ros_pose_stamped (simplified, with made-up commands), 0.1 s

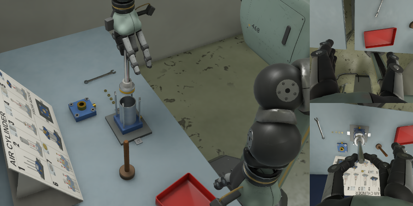R 519 -163 330, -1 5 -100, -17 98 5, 10, tips 0 -16 144, 23 78 145, 0 11 146, -23 86 142. L 537 401 340, 0 0 -100, 0 -100 0, 126, tips 0 76 145, 23 -74 147, 0 -74 147, -23 -74 147. Base. Camera 866 606 996, -35 -60 -72, -88 47 4
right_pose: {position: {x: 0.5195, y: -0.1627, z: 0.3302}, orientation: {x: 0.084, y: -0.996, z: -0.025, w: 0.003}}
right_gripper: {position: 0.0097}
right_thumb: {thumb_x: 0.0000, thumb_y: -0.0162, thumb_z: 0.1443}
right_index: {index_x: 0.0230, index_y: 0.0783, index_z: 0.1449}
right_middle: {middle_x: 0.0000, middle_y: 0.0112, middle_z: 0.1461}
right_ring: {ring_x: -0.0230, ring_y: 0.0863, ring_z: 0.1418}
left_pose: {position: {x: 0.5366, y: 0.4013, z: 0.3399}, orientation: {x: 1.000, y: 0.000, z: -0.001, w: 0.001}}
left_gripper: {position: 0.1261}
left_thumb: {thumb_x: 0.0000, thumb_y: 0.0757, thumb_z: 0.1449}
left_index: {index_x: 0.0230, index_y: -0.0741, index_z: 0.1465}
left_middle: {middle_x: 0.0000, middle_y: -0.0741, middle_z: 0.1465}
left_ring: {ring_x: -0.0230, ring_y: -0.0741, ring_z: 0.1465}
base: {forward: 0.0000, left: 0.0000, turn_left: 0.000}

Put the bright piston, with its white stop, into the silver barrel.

right_pose: {position: {x: 0.5193, y: -0.1636, z: 0.3089}, orientation: {x: 0.084, y: -0.996, z: -0.025, w: 0.003}}
right_gripper: {position: 0.0000}
right_thumb: {thumb_x: 0.0000, thumb_y: -0.0004, thumb_z: 0.1375}
right_index: {index_x: 0.0230, index_y: 0.0785, index_z: 0.1450}
right_middle: {middle_x: 0.0000, middle_y: -0.0136, middle_z: 0.1332}
right_ring: {ring_x: -0.0230, ring_y: 0.0889, ring_z: 0.1394}
left_pose: {position: {x: 0.5364, y: 0.4012, z: 0.3401}, orientation: {x: 1.000, y: 0.000, z: -0.001, w: 0.001}}
base: {forward: 0.0000, left: 0.0001, turn_left: 0.000}
